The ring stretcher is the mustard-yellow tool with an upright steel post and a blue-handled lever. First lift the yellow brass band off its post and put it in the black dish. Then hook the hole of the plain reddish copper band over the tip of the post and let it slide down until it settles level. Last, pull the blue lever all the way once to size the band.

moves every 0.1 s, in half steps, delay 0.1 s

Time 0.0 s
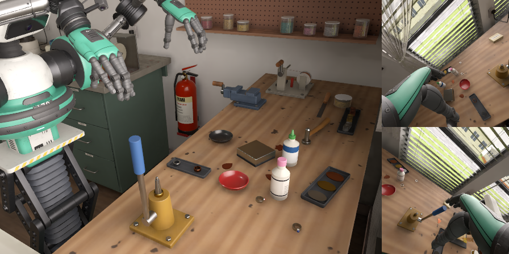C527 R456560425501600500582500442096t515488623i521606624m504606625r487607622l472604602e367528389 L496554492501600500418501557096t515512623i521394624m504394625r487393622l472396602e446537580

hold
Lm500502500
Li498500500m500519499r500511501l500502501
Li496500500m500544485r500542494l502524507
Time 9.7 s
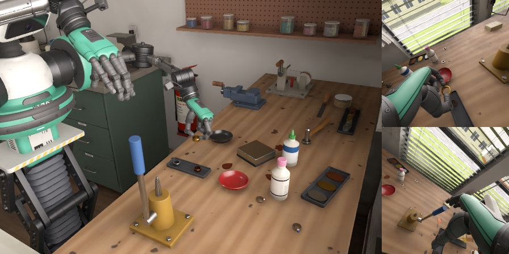C527 R456560425501600500582500442096t515488623i521606624m504606625r487607622l472604602e367528389 L505633491481596479418497557011t518472607i518435608m506456566r490459559l479459553e450584587

L534518578504492499500i500505498r500499500e458556512
L538520589504490499500t499497498e459548510
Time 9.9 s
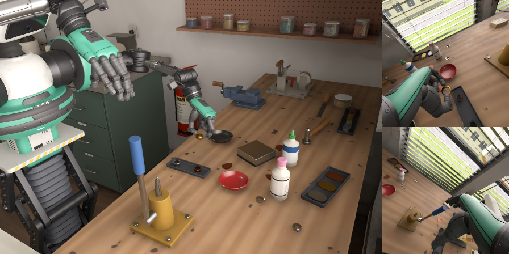C527 R456560425501600500582500442096t515488623i521606624m504606625r487607622l472604602e367528389 L508635498482596478416496555011t518472607i518435608m506456566r490459559l479459553e445590589

L540524595504490501500i501506498m500499499r500499499l500500499e461538509
L542526595506492501500t499496497i501507497m500499498r499499498l500499499e469528508
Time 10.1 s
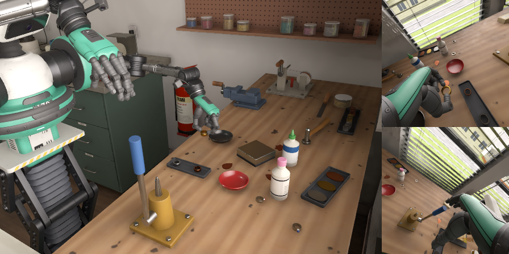C527 R457560425501600500582500442096t515488623i521606624m504606625r487607622l472604602e367528389 L513638508482596479414496551011t518472607i517435608m506456566r490458559l479459553e441596590

L541524593506492499500t500495497l500499498e477518506
L541524593504490499500m500500498r500499498e481514505
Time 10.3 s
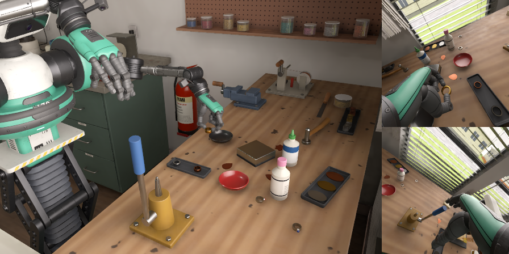C527 R456560425501600500582500442096t515488623i521606624m504606625r487607622l472604602e367528389 L517641519483597480413495549011t517472607i517435608m506455565r490458558l478459552e437599591

L541524593504490499500m500500498e486512501
L541528591504492499500e492506500
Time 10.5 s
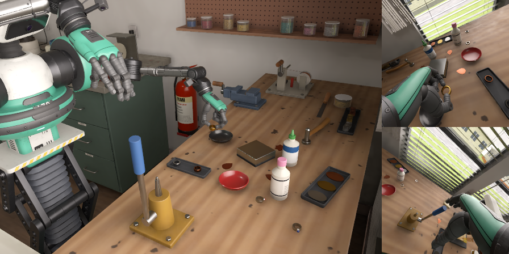C527 R456560425501600500582500442096t515488623i521606624m504606625r487607622l472604602e367528389 L523644531484597481411494545011t518472607i517435608m506455564r490457556l478458551e434601591

L536536582504494499500i502508496e498504499
L532540571504496499500e501504498
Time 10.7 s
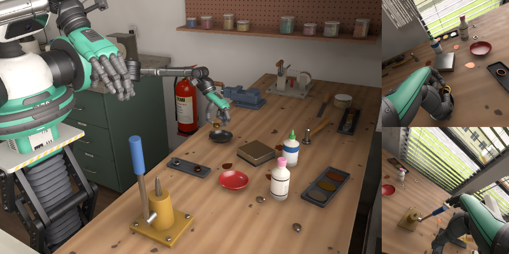C527 R456560425501600500582500442096t515488623i521606624m504606625r487607622l472604602e367528389 L526647539484597481410494543011t518472607i517435608m506455563r490457556l478458551e434602591

L523536550e503504497
L513526530i501508497e503504497
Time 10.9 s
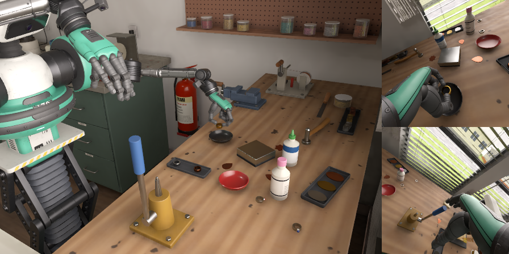C527 R456560425501600500582500442096t515488623i521606624m504606625r487607622l472604602e367528389 L529651546485597482409493542011t518472607i518436608m506455563r490457556l478458551e434602591

L508514515i500507497e501502498
Lt499497498i500505498
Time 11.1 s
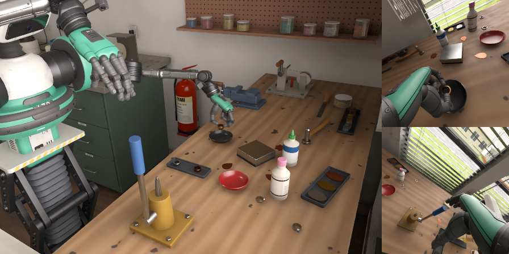C527 R457560425501600500582500442096t515488623i521606624m504606625r487607622l472604602e367528389 L530654548485597482409493542011t518472607i518436608m506455563r490457556l478458551e435602590

Lt499498498i500504498m500500501r500500501l500500501
Lm500500502r500501502l501501502
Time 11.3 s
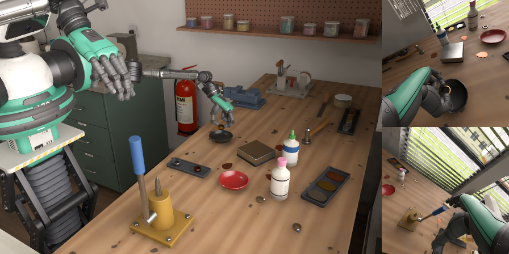C527 R457560425501600500582500442096t515488623i521606624m504606625r487607622l472604602e367528389 L530654549485597482409494542011t518472607i517435608m506455563r490457556l478458551e435603590

Lm500500503
hold
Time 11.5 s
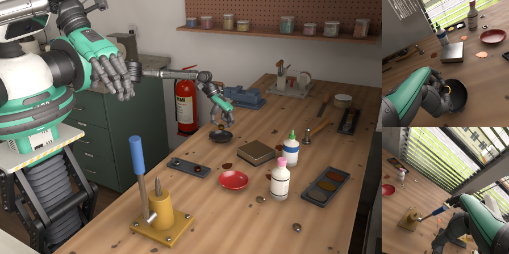C527 R456560425501600500582500442096t515488623i521606624m504606625r487607622l472604602e367528389 L530654549485597482409494542011t518472606i517435608m506455564r490458558l478459552e435603590

hold
L498506499
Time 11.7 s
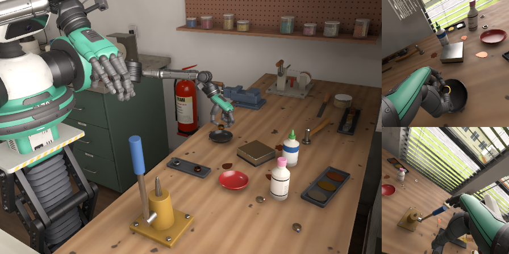C527 R457560425501600500582500442096t515488623i521606624m504606625r487607622l472604602e367528389 L530654549485597482409494542011t517472606i517435608m506455566r490458558l479459553e435603590

L496516499
L496524499
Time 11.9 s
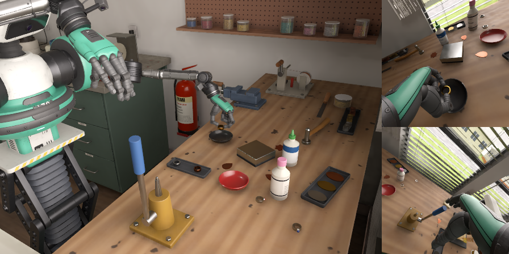C527 R457560425501600500582500442096t515488623i521606624m504606625r487607622l472604602e367528389 L530655548485597482409493542011t517472606i517435608m506455566r490458558l479459553e435603590

L496530499
L496532499
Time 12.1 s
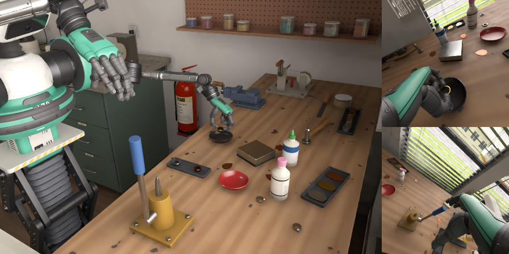C527 R456560425501600500582500442096t515488623i521606624m504606625r487607622l472604602e367528389 L529658548485597482409494542011t517472606i517435608m506455566r490458558l479459553e434604590

L498530499
L500524498500498498500
